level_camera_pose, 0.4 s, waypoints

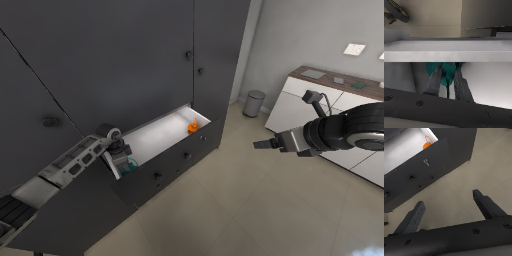R 244 303 278, -20 79 58, 94 0 33, 94. L -303 547 346, -1 100 -1, -47 1 88, 24. Base. Head 6 42. Camera 624, 0 67 74, 100 0 0
R561576319480579558594500533094 L424637336499600499453501588024 B500500500 E500500

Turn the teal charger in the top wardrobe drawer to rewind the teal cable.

R561576320 L424637336500600500428500570014
